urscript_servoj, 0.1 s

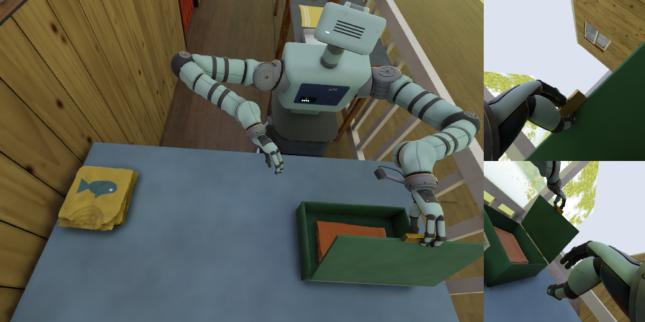R joints 49 102 -32 143 41 -35 84, 473 -195 1023, 49 29 -82, 71 41 57, 43, tips 12 11 105, 18 67 105, 3 67 105. L joints 105 54 -68 92 46 -75 97, 718 116 1153, 71 0 -71, -71 0 -71, 15, tips 14 -28 102, 18 -54 104, 4 -58 104. Torso joints 172. Base. Camera 881 -318 1697, -53 2 -85, -5 100 5
servoj([0.8610, 1.7885, -0.5638, 2.5040, 0.7152, -0.6118, 1.4711]) # right
rq_move(119) # right
set_thumb([0.012, 0.011, 0.105]) # right
set_index([0.018, 0.067, 0.105]) # right
set_middle([0.003, 0.067, 0.105]) # right
servoj([1.8303, 0.9507, -1.1912, 1.6026, 0.8092, -1.3107, 1.6909]) # left
rq_move(207) # left
set_thumb([0.014, -0.028, 0.102]) # left
set_index([0.018, -0.054, 0.104]) # left
set_middle([0.004, -0.058, 0.104]) # left
set_torso([0.172])
set_base([0.000, 0.000, 0.0000])

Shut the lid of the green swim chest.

servoj([0.8624, 1.7898, -0.5632, 2.5042, 0.7174, -0.6118, 1.4707]) # right
set_index([0.018, 0.066, 0.105]) # right
servoj([1.8313, 0.9798, -1.2035, 1.6768, 0.8212, -1.3603, 1.7459]) # left
rq_move(164) # left
set_thumb([0.013, -0.017, 0.105]) # left
set_index([0.018, -0.060, 0.105]) # left
set_middle([0.004, -0.059, 0.106]) # left
set_base([0.000, 0.000, -0.0004])
